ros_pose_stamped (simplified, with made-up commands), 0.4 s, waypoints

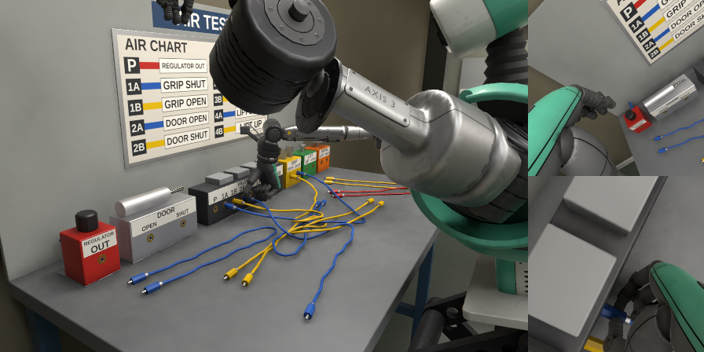R 663 -122 36, 26 57 -78, 1 -81 -59, 1, tips 17 35 106, 18 57 108, 7 45 63, -10 43 56, -22 42 51. L 469 239 488, 0 0 -100, -100 0 0, 96, tips 15 12 123, 21 -106 124, 4 -106 125, -13 -107 122, -28 -104 102. Base. Camera 39 727 404, 54 -80 -27, -83 -56 0
right_pose: {position: {x: 0.6626, y: -0.1221, z: 0.0360}, orientation: {x: -0.941, y: 0.035, z: -0.128, w: 0.310}}
right_gripper: {position: 0.0009}
right_thumb: {thumb_x: 0.0166, thumb_y: 0.0353, thumb_z: 0.1055}
right_index: {index_x: 0.0184, index_y: 0.0572, index_z: 0.1078}
right_middle: {middle_x: 0.0068, middle_y: 0.0451, middle_z: 0.0628}
right_ring: {ring_x: -0.0101, ring_y: 0.0431, ring_z: 0.0556}
right_little: {little_x: -0.0221, little_y: 0.0423, little_z: 0.0506}
left_pose: {position: {x: 0.4686, y: 0.2388, z: 0.4878}, orientation: {x: 0.707, y: -0.707, z: -0.001, w: 0.001}}
left_gripper: {position: 0.0960}
left_thumb: {thumb_x: 0.0150, thumb_y: 0.0120, thumb_z: 0.1231}
left_index: {index_x: 0.0211, index_y: -0.1057, index_z: 0.1242}
left_middle: {middle_x: 0.0040, middle_y: -0.1062, middle_z: 0.1253}
left_ring: {ring_x: -0.0126, ring_y: -0.1069, ring_z: 0.1215}
left_little: {little_x: -0.0281, little_y: -0.1044, little_z: 0.1022}
base: {forward: 0.0000, left: 0.0000, turn_left: 0.000}

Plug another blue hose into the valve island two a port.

right_pose: {position: {x: 0.6750, y: -0.1218, z: 0.0379}, orientation: {x: -0.941, y: 0.034, z: -0.131, w: 0.310}}
right_thumb: {thumb_x: 0.0198, thumb_y: 0.0569, thumb_z: 0.0907}
right_index: {index_x: 0.0236, index_y: 0.0348, index_z: 0.0908}
right_middle: {middle_x: 0.0068, middle_y: 0.0444, middle_z: 0.0626}
right_ring: {ring_x: -0.0102, ring_y: 0.0433, ring_z: 0.0555}
right_little: {little_x: -0.0217, little_y: 0.0423, little_z: 0.0505}
left_pose: {position: {x: 0.4694, y: 0.2389, z: 0.4874}, orientation: {x: 0.707, y: -0.707, z: 0.000, w: 0.000}}
base: {forward: 0.0002, left: 0.0000, turn_left: 0.000}
